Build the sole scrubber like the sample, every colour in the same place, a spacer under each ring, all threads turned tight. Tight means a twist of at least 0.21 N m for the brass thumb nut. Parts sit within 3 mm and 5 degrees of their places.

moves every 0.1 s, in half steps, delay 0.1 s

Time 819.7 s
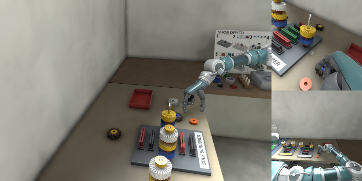C527 R568622439503593463400500490043t515507624i515587625m506543574r490541565l479540559e669568480

hold
hold
hold
R504514487t500505500i500495500
R506528479
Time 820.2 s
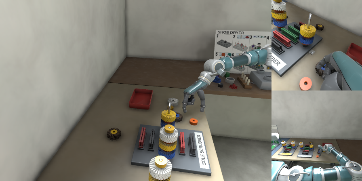C527 R568622439504593463400500490043t515507624i515587625m506543574r490541566l479540559e669567480

R506536477i500495500
R503538482t500504500i500495500
R502536488i500495500
R503530494t500503500i500495500
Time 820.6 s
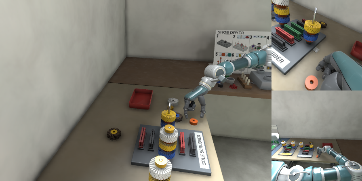C527 R568630435504593463400500490034t515513624i515579625m506543574r490541566l479540559e667568480

R502520498t500504500i500495500
R500510498t500504500i500495500
R500504498t500504500i500495500
Rt500504500i500495500
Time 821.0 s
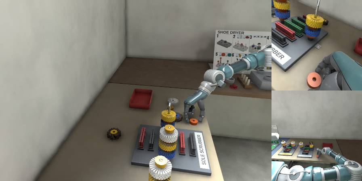C527 R568633435504593463400500490026t515517624i515573625m506543574r490541566l479540559e667568480

Rt500504500i500495500
Rt500504500i500495500
Rt500504500i500495500
Rt500504500i500494500
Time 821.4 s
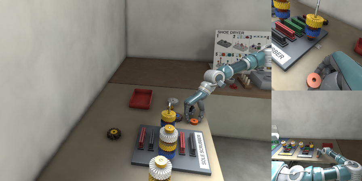C527 R569633435504593463400500490020t515521624i515568626m506543574r490541566l479540559e667568480

Rt500503499i500496499
Rt500508499i501492498m500500498r500500499l500500499
R500498498t501513497i502488496m500500497r500500497l500500497
R489482492m500500497
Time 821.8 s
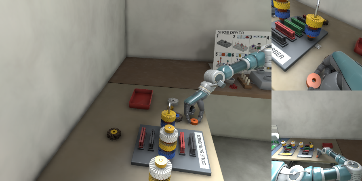C527 R569633435504593463400500490017t515522624i515566625m506543572r490541564l479540558e667568480

R476462488t501515497i502487496m500500497r500500497l501500498
R462440483m500500497r500500497l501501498e468480496
R455428480m500500497l501501498e462474497
R451420477t501514497m500500497r500500497l500500498e454468494
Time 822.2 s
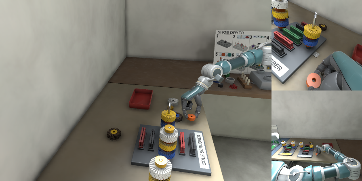C527 R562624433504593463400500490017t515523624i515566625m506544569r490541561l479540555e663566480

R451420477m500500497l500500498
R451418479m500500497r500501497l500500498
R451418479
R451418477m500501498l500501498
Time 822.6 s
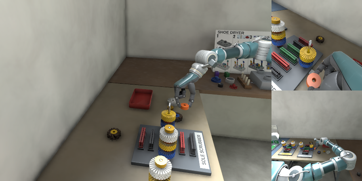C527 R552607428504593463400500490017t515523624i515566625m507544565r490541558l479540553e653559478

R451420477m500501498r499501498e451460481
R445428476e447458476
R444440474e444466474
R449472477e453480477
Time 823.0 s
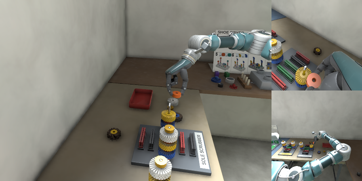C527 R540591424504593463400500490017t515523624i515566625m507545563r490542556l478541551e642551474

R460502483500500502500e461488481
R479512490e479498490
hold
hold
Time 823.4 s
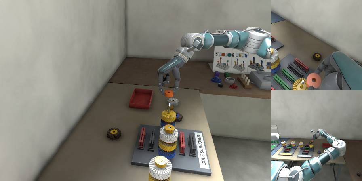C527 R533590421504593463400500490017t515523624i515566625m507545563r490542556l478541551e633548470

R502500498
R501500494
R503502482500500498500
R505504472
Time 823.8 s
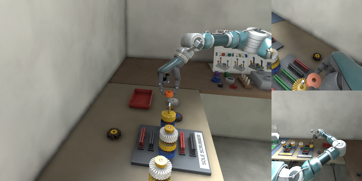C527 R533590421503593463400500490017t515523624i515566625m507545563r490542556l478541551e633548470

R505506470502500498500
R505510474502500498500
R504512480
R502514488
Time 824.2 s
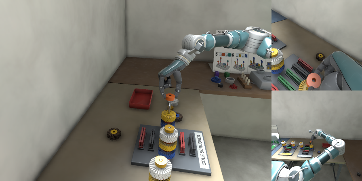C527 R534591415505593464401501490017t515523624i515566625m507545563r490542556l478541551e631548469

R503512494
R503512496
R502516498
R502522498
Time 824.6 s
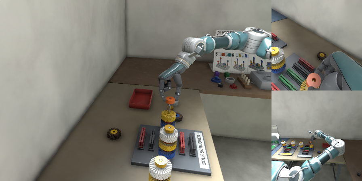C527 R534594415505593463400501490017t515523624i515566625m507545563r490542556l478541551e631548469

R502528498
R500532498
R500536498
R502538498e494506499
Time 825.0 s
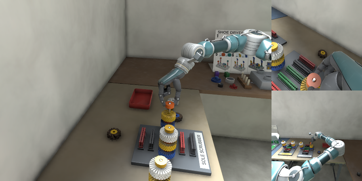C527 R534600415505593463401501490017t515523624i515566625m507545563r490542556l478541551e631550469

R502532498
R502522498
R502516498
R500514498
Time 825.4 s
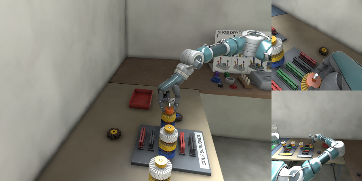C527 R534606415505593463401501490017t515523624i515566625m507545563r490542556l478541551e631552470

hold
hold
R502500498
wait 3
R502500498500502498500t501507499i501494499
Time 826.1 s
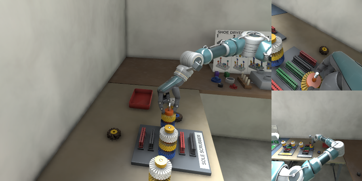C527 R534607415505593463401501490017t515523624i515566625m507545563r490542556l478541551e630552470

Rt501500500i500499500
R501498496t500499500i500501500
R502496500500502500500t500498500i500501500
R510490522500506500500t499498500i500502500
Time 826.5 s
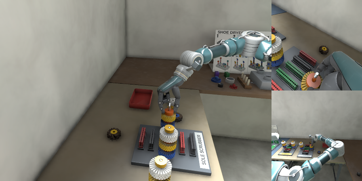C527 R534607415505593463400502491020t516521625i515568626m507545563r490542556l478541551e630552469

R519486550500510502500t499498500i500503500
R528492580500516502500t500493500i500510500m500499504r500500503l500500502
R533504597500522500500t500488500i500515500m500500506r500499503l500499503e566516528
R534516604500524500500t500484500i500517500m500500506r500498507l501498506e565514524
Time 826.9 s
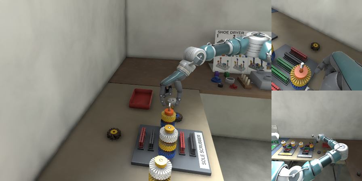C527 R538605431500593463400502503032t515514625i515578626m507544567r490542558l478541553e641555474

R533526601502524500500t500483500i500517500m500500506
R533532601502524502500t500490500m500499505r500500504l500500503
R535534602500524500500r500500502l500500502
R535536602500524500500r500500502
